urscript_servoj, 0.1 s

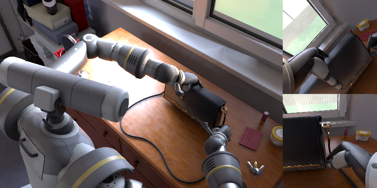R joints 91 56 -87 101 -157 29 -63, 735 -177 34, 29 64 -71, 93 -37 4, 0, tips 13 34 104, 13 48 106, 5 37 62, -8 34 56, -18 33 50. L joints 119 22 -98 95 47 -62 73, 740 -38 150, 18 -5 -98, -95 24 -19, 60, tips 13 11 103, 13 -88 104, 5 -37 63, -8 -34 56, -18 -32 50. Torso joints 156. Camera 71 -494 994, 44 52 -73, 73 -68 -4
servoj([1.5826, 0.9834, -1.5254, 1.7572, -2.7398, 0.5093, -1.1005]) # right
rq_move(255) # right
set_thumb([0.013, 0.034, 0.104]) # right
set_index([0.013, 0.048, 0.106]) # right
set_middle([0.005, 0.037, 0.062]) # right
set_ring([-0.008, 0.034, 0.056]) # right
set_little([-0.018, 0.033, 0.050]) # right
servoj([2.0790, 0.3770, -1.7034, 1.6514, 0.8145, -1.0845, 1.2707]) # left
rq_move(64) # left
set_thumb([0.013, 0.011, 0.103]) # left
set_index([0.013, -0.088, 0.104]) # left
set_middle([0.005, -0.037, 0.063]) # left
set_ring([-0.008, -0.034, 0.056]) # left
set_little([-0.018, -0.032, 0.050]) # left
set_torso([0.156])

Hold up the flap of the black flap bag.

servoj([1.6206, 1.0011, -1.5607, 1.7977, -2.7352, 0.5026, -1.0883]) # right
rq_move(224) # right
set_thumb([0.019, 0.020, 0.106]) # right
set_middle([0.005, 0.037, 0.063]) # right
set_ring([-0.009, 0.034, 0.056]) # right
servoj([2.0771, 0.3702, -1.7096, 1.6336, 0.8570, -1.0876, 1.2426]) # left
rq_move(111) # left
set_thumb([0.013, 0.010, 0.103]) # left
set_index([0.015, -0.075, 0.108]) # left
set_middle([0.005, -0.036, 0.063]) # left
set_ring([-0.009, -0.034, 0.056]) # left
set_torso([0.154])
